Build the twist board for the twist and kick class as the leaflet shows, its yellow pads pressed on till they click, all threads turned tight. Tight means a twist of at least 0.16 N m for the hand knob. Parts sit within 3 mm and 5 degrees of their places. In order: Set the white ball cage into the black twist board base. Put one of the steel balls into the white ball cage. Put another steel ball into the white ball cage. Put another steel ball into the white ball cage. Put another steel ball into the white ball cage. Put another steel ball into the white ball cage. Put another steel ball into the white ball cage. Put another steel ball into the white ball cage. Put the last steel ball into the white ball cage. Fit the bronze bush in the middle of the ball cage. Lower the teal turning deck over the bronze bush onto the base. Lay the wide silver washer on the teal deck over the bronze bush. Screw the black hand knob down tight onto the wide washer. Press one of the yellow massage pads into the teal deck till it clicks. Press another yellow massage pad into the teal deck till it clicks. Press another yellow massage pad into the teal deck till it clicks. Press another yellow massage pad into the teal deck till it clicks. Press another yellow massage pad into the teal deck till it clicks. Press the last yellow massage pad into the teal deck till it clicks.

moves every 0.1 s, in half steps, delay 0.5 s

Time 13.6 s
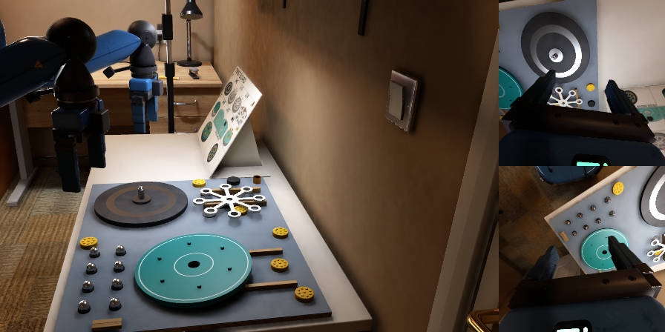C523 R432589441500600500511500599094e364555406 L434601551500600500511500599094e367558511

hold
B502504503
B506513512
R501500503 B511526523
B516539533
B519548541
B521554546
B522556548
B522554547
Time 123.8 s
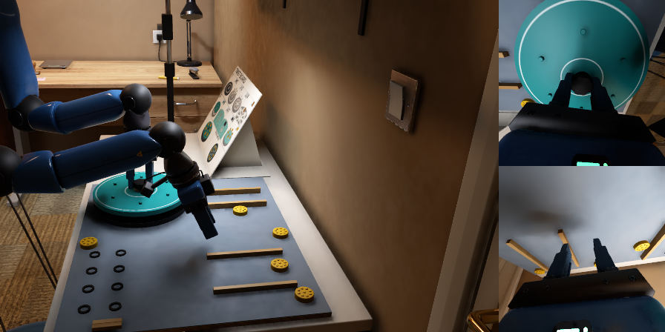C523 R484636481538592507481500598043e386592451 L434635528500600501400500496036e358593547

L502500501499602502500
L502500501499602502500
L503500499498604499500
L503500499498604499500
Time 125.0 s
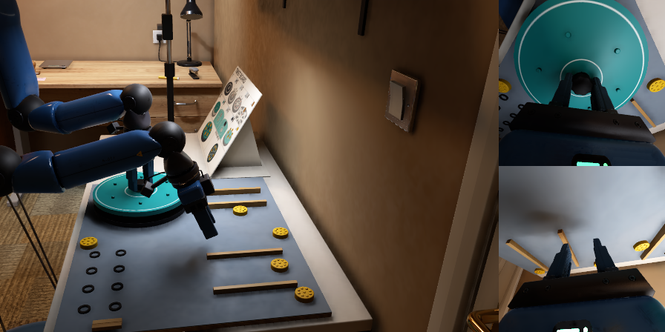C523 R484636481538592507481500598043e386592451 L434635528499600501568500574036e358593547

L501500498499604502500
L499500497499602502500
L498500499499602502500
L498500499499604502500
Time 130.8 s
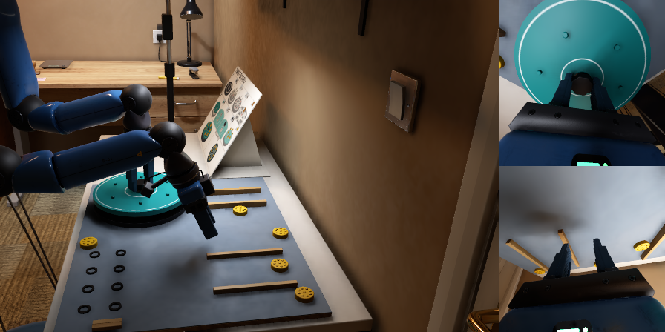C523 R484636481538592507481500598043e386592451 L434635528500600501427500432036e358593547

L500500500499604502500
L500500500500602500500
L500500500500602500500
L500500500499602502500
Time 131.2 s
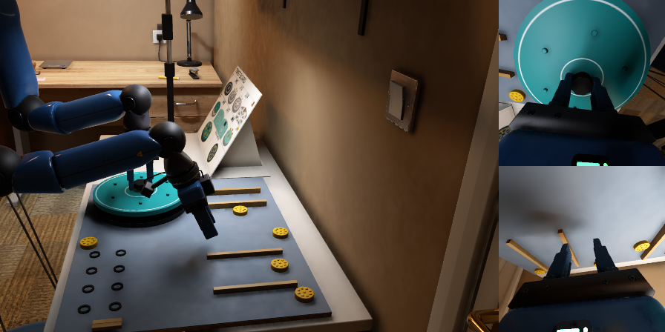C523 R484636481538592507481500598043e386592451 L434635528500600501403500477036e358593547

L502500501499604502500
L502500501500604500500
L502500501500602500500
L500500500499602502500
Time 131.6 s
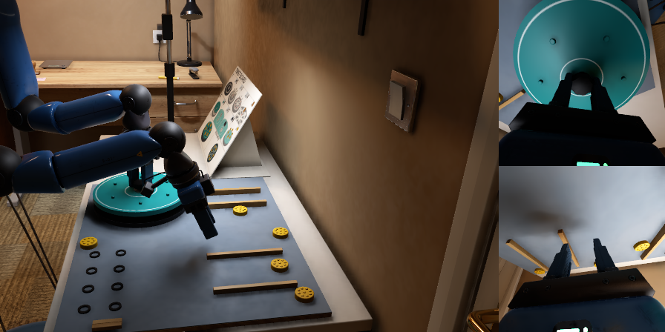C523 R484636481538592507481500598043e386592451 L434635528500600500420500560036e358593547

L501500498499604502500
L501500498500604500500
L501500498498602499500
L501500498499602502500
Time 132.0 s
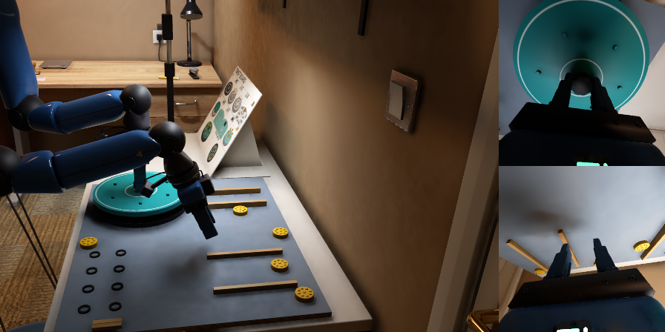C523 R484636481538592507481500598043e386592451 L434635528500600500477500597036e358593547

L501500498499604502500
L501500498497604501500
L501500498499602502500
L500500500499602502500
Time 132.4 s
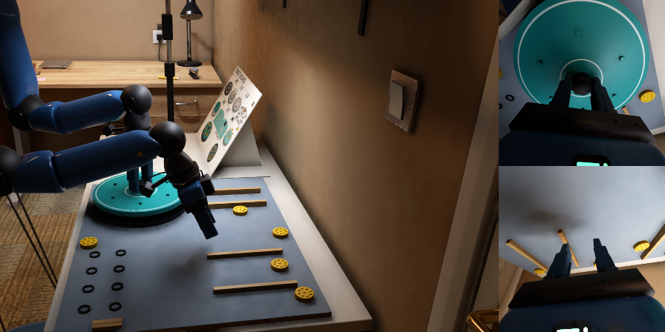C523 R484636481538592507481500598043e386592451 L434635528500600500560500580036e358593547

L500500500499604502500
L500500500499604502500
L500500500499602502500
L500500500499602502500
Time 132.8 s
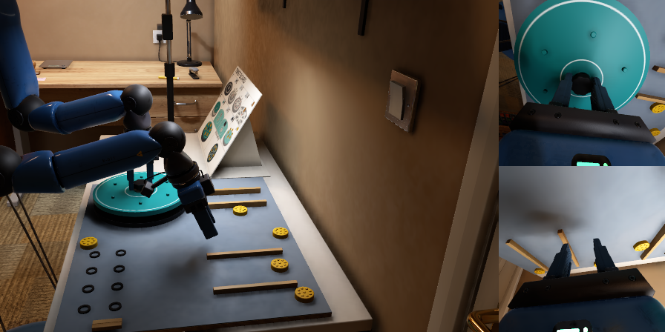C523 R484636481538592507481500598043e386592451 L434635528499600500599501513036e358593547

L500500500499602502500
L500500500499602502500
L500500500500596500500
L500500500500560500500
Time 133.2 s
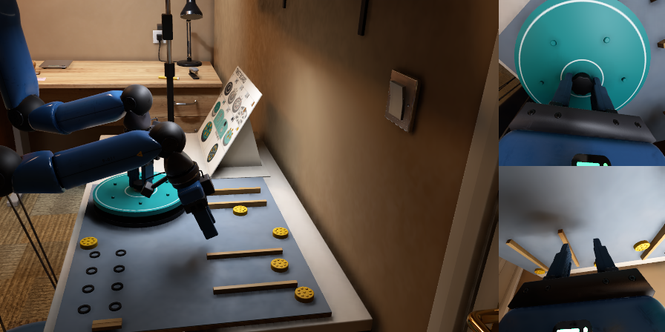C523 R484636481538592507481500598043e386592451 L434635528499600501585501447036e358593547

hold
hold
L500500500500500500500
hold
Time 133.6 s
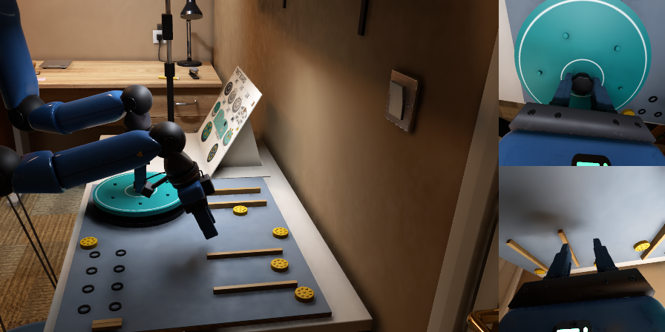C523 R484636481538592507481500598043e386592451 L434635528499600501514501401036e358593547

L500500500500500500510
hold
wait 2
L500500500500492500500
L500500500500456500500
